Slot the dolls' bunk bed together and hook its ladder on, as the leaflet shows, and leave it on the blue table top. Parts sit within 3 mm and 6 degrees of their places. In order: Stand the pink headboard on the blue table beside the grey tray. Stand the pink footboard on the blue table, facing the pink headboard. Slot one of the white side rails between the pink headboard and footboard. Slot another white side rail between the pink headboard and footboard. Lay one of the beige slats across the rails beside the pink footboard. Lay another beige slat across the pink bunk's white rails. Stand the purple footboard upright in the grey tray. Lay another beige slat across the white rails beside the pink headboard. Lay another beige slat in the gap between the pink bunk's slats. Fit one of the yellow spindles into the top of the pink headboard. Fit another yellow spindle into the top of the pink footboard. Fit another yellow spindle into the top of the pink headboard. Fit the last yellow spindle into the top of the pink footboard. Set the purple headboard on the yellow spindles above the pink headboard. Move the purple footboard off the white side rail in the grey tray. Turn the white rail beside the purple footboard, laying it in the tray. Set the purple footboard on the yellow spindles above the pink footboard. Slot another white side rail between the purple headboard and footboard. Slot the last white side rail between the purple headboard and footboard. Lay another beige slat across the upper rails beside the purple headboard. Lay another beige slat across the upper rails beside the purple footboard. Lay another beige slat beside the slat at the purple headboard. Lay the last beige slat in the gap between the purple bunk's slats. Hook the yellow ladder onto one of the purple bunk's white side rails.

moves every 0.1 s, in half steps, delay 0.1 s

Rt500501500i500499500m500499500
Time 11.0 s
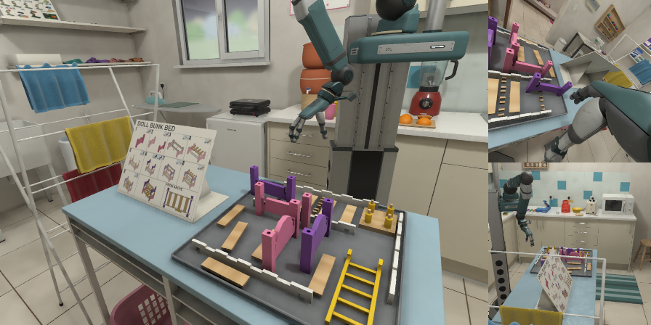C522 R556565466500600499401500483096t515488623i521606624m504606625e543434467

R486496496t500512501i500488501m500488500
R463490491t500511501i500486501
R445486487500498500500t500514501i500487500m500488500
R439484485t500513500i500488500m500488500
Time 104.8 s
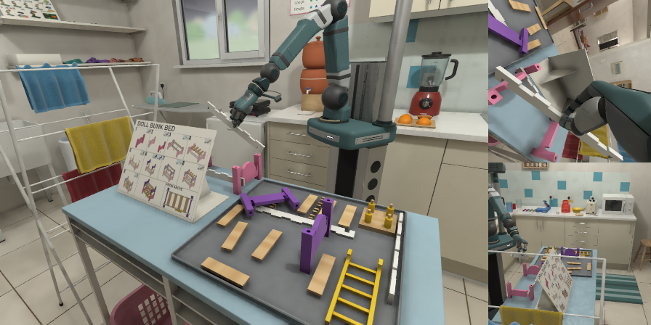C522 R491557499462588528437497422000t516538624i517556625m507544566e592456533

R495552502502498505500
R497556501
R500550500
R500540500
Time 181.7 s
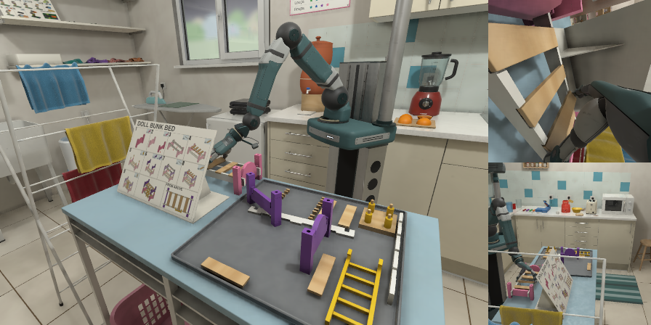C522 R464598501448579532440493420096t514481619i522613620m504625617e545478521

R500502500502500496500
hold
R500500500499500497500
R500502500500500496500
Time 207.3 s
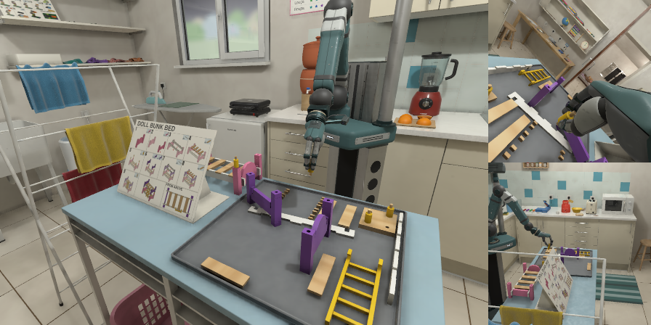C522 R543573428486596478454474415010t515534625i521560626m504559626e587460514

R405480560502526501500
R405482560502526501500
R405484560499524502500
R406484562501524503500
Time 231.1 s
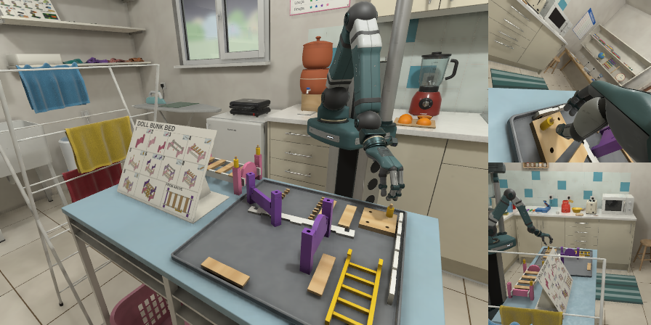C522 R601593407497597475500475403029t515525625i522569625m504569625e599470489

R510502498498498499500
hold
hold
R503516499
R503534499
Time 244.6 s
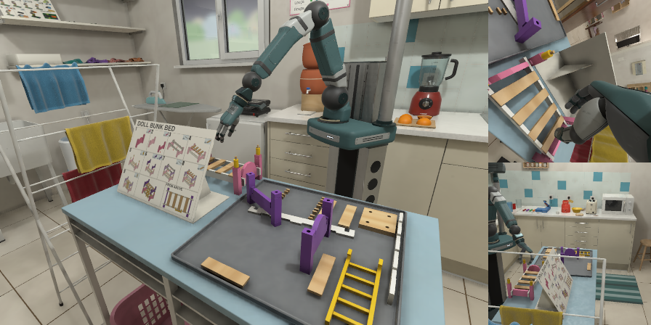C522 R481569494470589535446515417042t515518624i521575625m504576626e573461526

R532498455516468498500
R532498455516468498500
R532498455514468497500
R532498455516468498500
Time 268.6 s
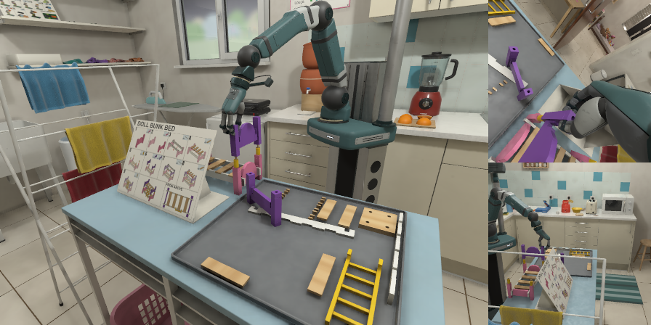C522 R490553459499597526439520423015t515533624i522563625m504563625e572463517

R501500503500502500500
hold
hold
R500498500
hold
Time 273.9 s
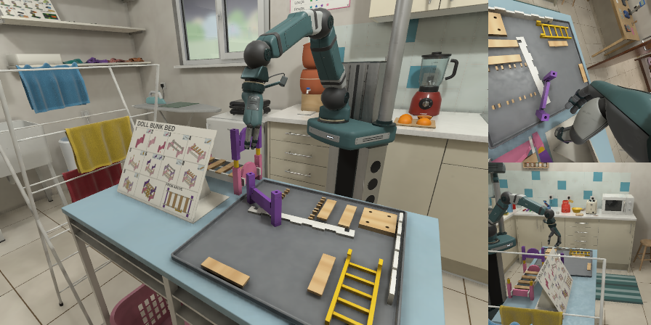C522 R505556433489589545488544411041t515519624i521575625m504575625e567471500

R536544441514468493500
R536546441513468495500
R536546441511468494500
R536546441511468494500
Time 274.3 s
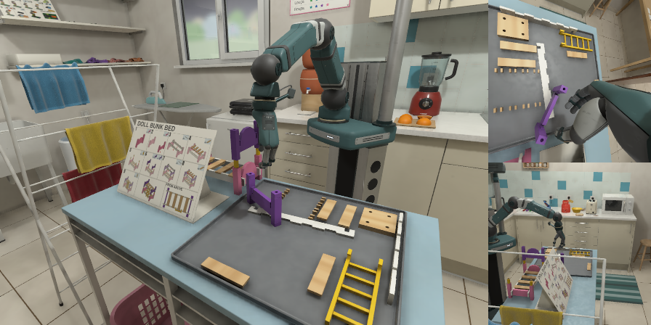C522 R512565420482584551513553416041t515519624i521575625m504575625e565481488

R534546445511470494500
R529540452511472494500
R522530464509478495500
R515520476505486498500
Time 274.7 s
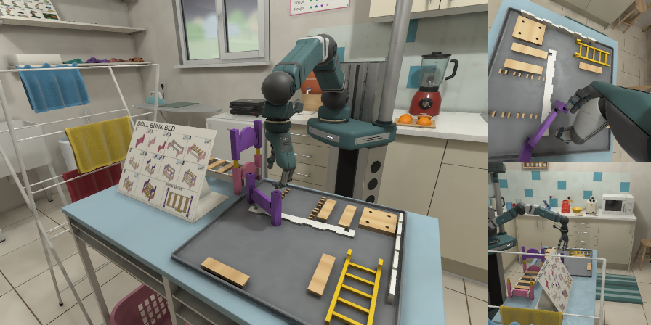C522 R519574409474580553533559427041t515519624i521575625m504575625e564493476

R507510488
R502504496500498500500
hold
R499498502
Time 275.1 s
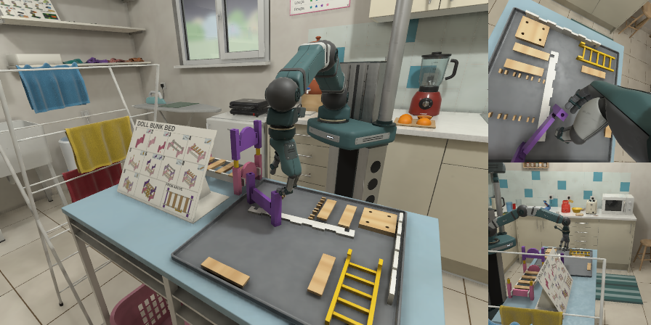C522 R520576407472580553537560429041t515519624i521575625m504575625e564498473

R499502502
R500520500
R498540499
R498550499
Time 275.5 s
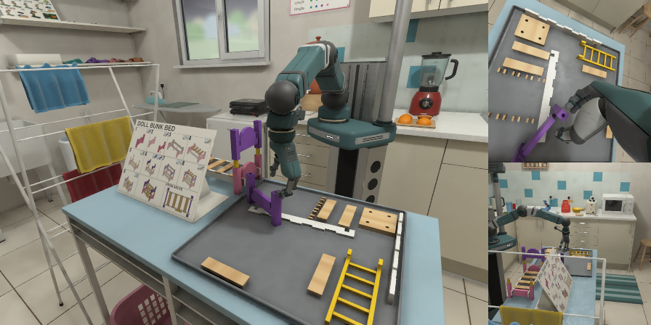C522 R520579407472580553537560429041t515519624i521575625m504575625e564499473

R499550502
R499538502
R500526500
R500514500
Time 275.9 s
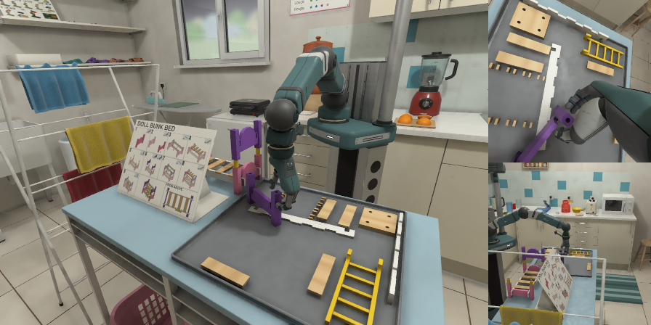C522 R520589407472580553537560429041t515519624i521575625m504575625e563503471

hold
hold
Rt500505500i500495500m500496500
hold
Rt500505500i500495500m500496500
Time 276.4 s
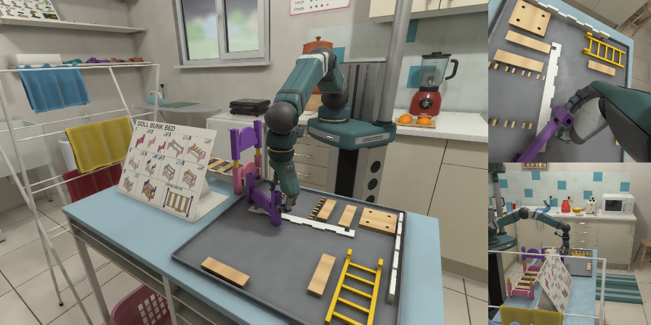C522 R520590407472580553537560429040t515520624i521574625m504575625e563503471

Rt500504500i500495500m500496500
Rt500504500i500495500m500496500
Ri500495500m500496500
Rt500499500i501500500m500496500
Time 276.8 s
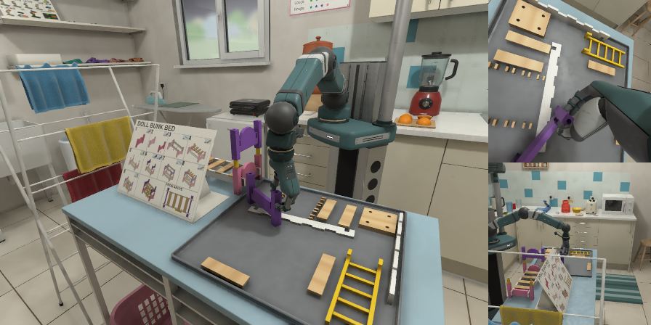C522 R520590407472580553537560429028t515525625i521568626m504568625e563503471

Rt500501500i500498500m500501500
Rt501508499i500495499m500499500
Rt501515497i499491498m500498499
Rt502517495i499490497m500495498
hold
Ri500488497m500494498
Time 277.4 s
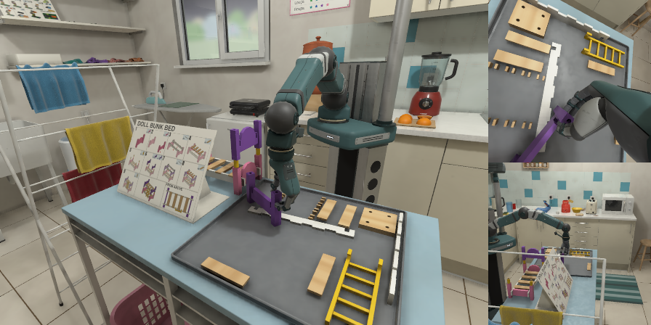C522 R520590407472580553537560429024t515528624i521567626m504568625e563503471

Rt500510498
Ri500490497m500496499
Rt502510497
Rt503511497
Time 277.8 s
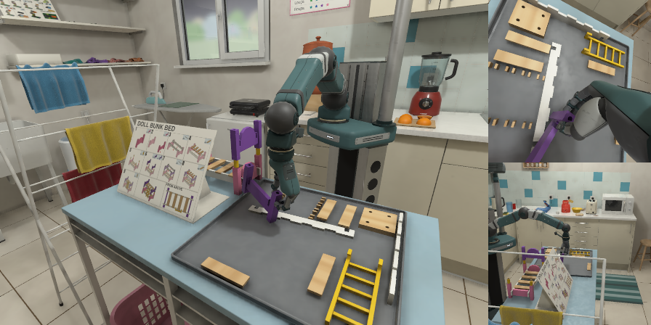C522 R520590407472580553537560429019t515530624i521563625m504565624e563503471

Rt504511497i500492498
hold
Rt502511497
Rt500511497
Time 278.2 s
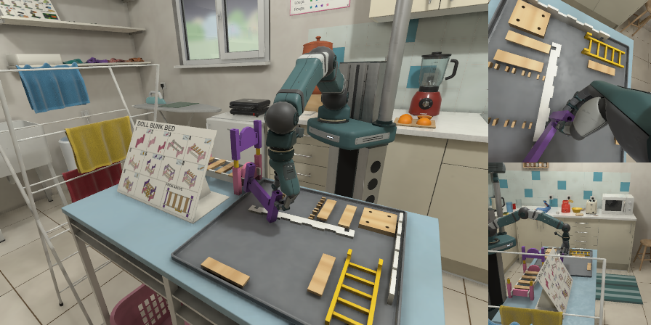C522 R520590407472580553537560429018t517530624i522563625m504564624e563503471

hold
hold
hold
hold
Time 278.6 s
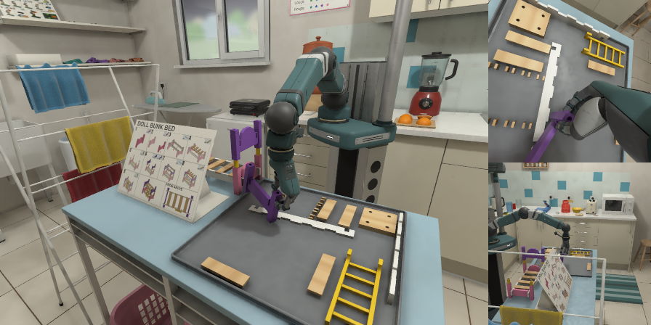C522 R520590407472580553537560429018t516530624i522563625m504564624e563503471

R500478500
R503460503
R512462512500498500500
R525476524501492498500
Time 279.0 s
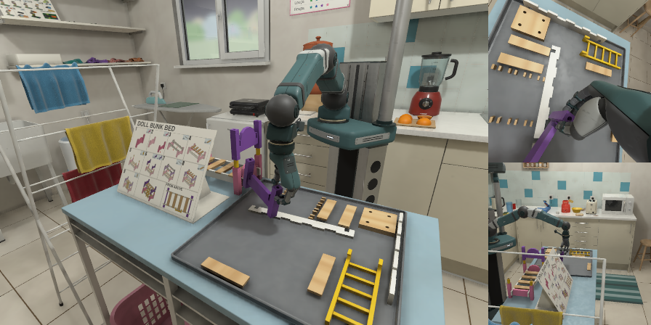C522 R521584408472580553537560429018t516530624i522563625m504564624e564499472

R541488537503486499500
R552496551503482499500
R563500562501478498500
R569502567503476499500
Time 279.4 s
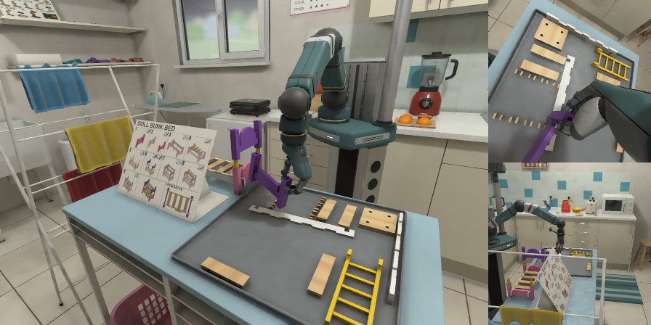C522 R531583418465580549547560435018t516530624i522563625m504564624e571485480

R570500565503474499500
R568500564503474499500
R565502562503476499500
R555502554503480499500
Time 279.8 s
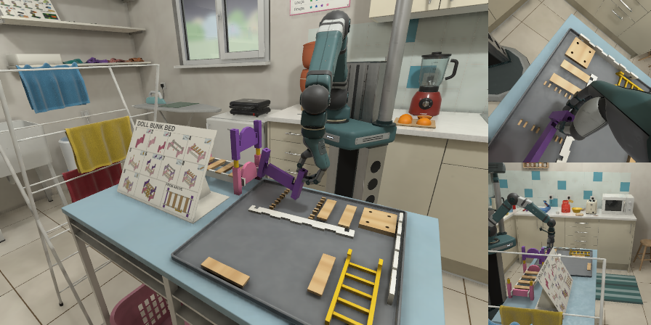C522 R546583432456580542559560446018t516530624i522563625m504564624e580473489

R542500540503484499500
R528500527503490499500
R513500514500494500500
hold
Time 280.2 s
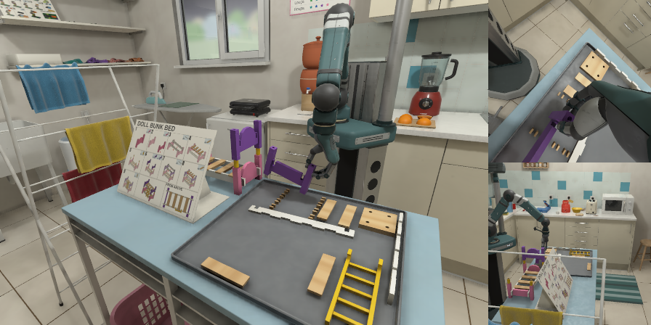C522 R553584438453580538563561452018t516530624i522563625m504564624e583470493

hold
R501498498503502499500
hold
R500500500500500500500
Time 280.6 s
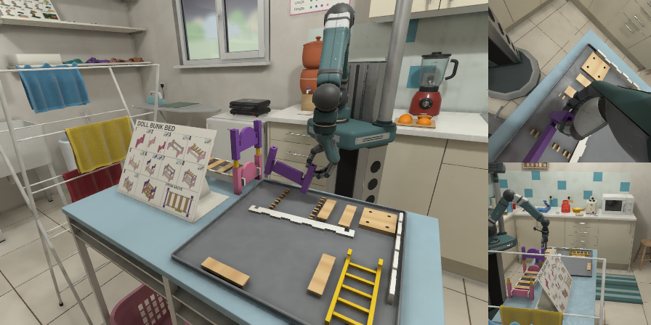C522 R553583438453579539564561452018t516530624i522563625m504564624e583470493

hold
hold
R498514499497500501500
R498530499497498503500
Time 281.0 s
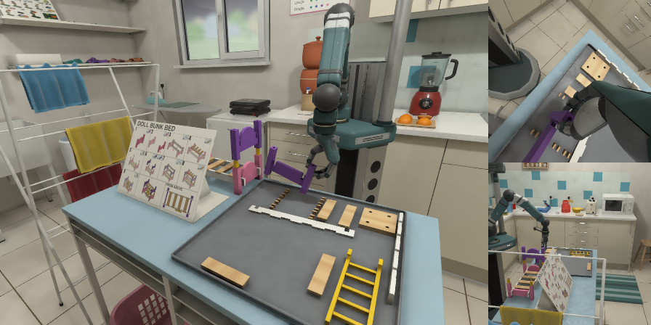C522 R553584438453580538564561452018t516530624i522563625m504564624e583469493

R500530500497498501500
R500520500
R499508502
R499502502
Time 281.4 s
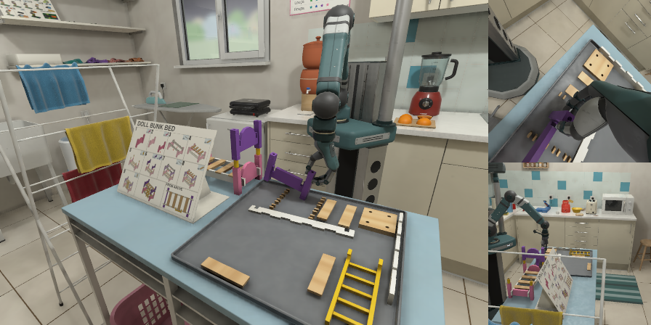C522 R552589438452580537564560452018t516530624i522563625m504564624e582471491

hold
hold
Rt501505499i500496499m500499500
Rt500499500i500499500m500499500
Rt500498500i500502500m500502500
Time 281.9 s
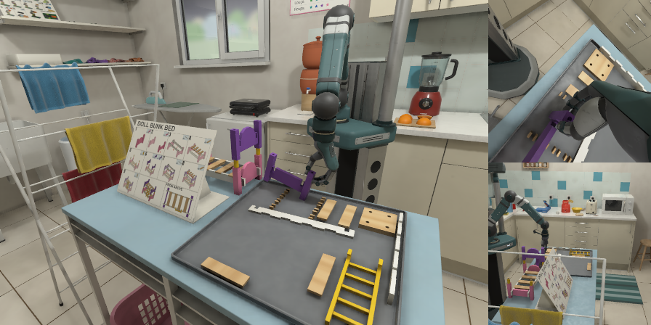C522 R552590438452580537564560452019t516530624i522563625m504564624e582471491

Rt500497500i500504500m500504500
Rt500492500i500511500m500511500
Rt499490500i499512500m500510501
Ri499510500
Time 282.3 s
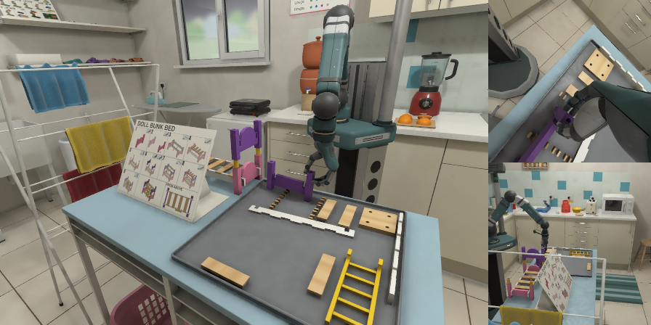C522 R552590438452580537564560452030t516524624i522569625m504569624e582471491

Rt500497500i499503500m500502501
Ri500499500
Rt500501500
hold
Ri500499500
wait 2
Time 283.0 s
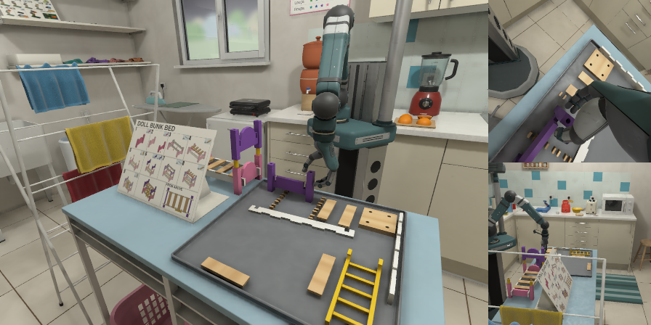C522 R552590438452580537564560452042t515518624i521576625m504576625e582471491

R500484500
R500466500
R500454500
R500452500
R500462500
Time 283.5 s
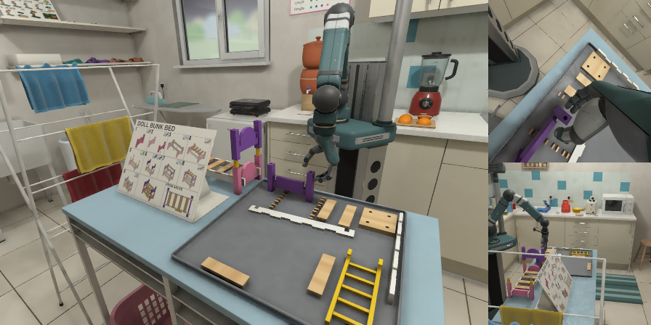C522 R552583438452580536564560452042t515518624i521575625m504576625e583469494

R499474502
R500486500
hold
R500500500
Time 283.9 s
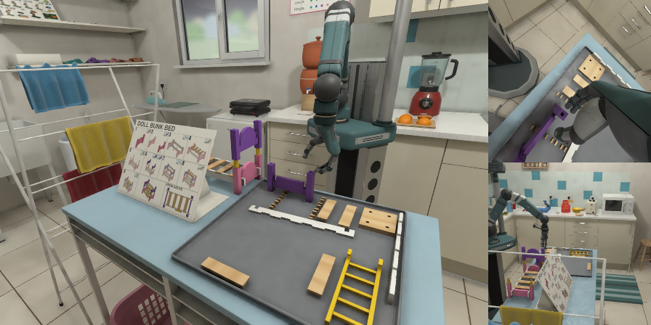C522 R552577438452580536564560452042t515518624i521575625m504576625e585467497

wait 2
Rt500497501i500504501m500495498
Rt500488502i498514502m501480487
Rt500477500i496522500m501473471
Rt500475498i495523497m502475456
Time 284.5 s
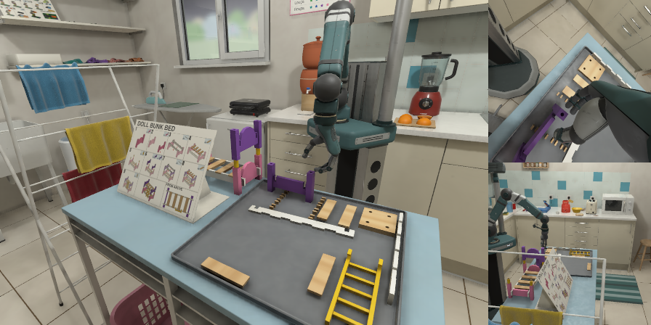C522 R552577438452580537564560452045t515514625i521581627m504568622e585467497

Rt500481497i496516496m501487467
Ri498509498
Rm500499494
Rm500500495
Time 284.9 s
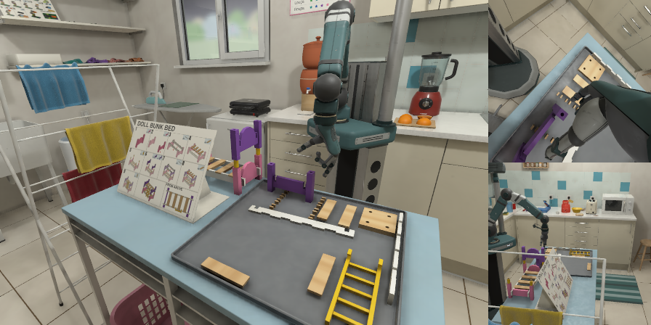C522 R552577438452580537564560452070t515489623i516605624m506543579e585467497

hold
hold
R497500497497508501500t500512502i500488502
R493500491492516503500t500516500i499483500
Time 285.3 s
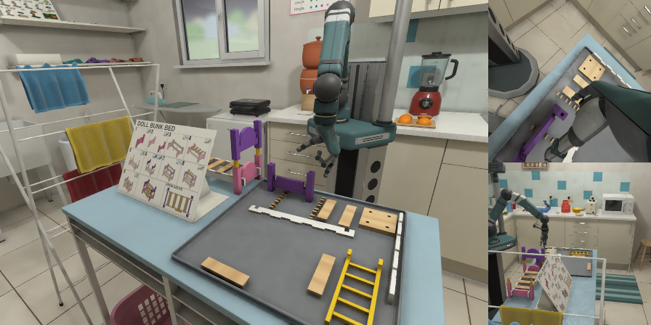C522 R552577438452580537564560452072t515488623i516606624m506543574e585467497

R489500485490522504500t500516497i500485497
R487500479488526503500t500511492i500488488
R486500477488530503500t501512484i501488484
R485500478486530503500t501511486i501490487
